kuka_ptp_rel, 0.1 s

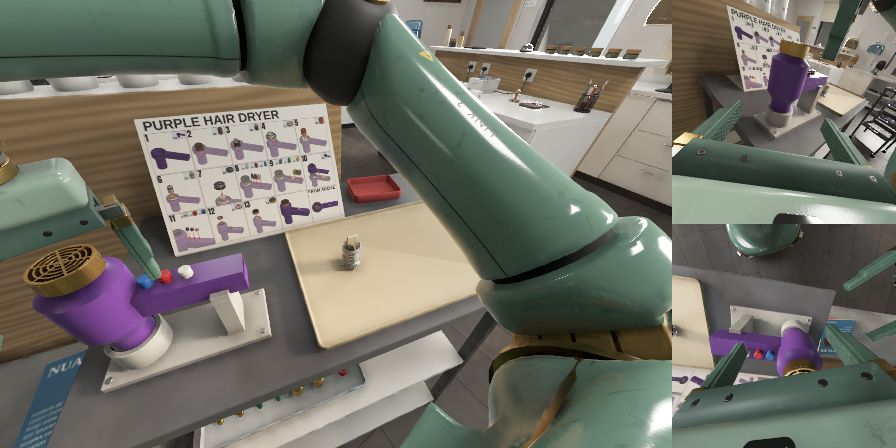R joints 135 5 -94 86 -96 111 -136, 455 37 210, 0 0 -100, 0 100 0, 110. L joints 15 63 -6 125 141 -42 128, 472 189 123, 39 -92 -9, -92 -39 0, 110. Torso joints 205. Base. Head -42 39. Camera 191 -57 409, 58 -52 -62, -67 -75 0

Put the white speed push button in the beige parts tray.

R: PTP_REL {A1 0.15, A2 0.03, A3 0.04, A4 -0.08, A5 0.06, A6 0.17, A7 0.34}
L: PTP_REL {A1 0.57, A2 -0.26, A3 -0.86, A4 -0.03, A5 -0.62, A6 0.34, A7 0.06}
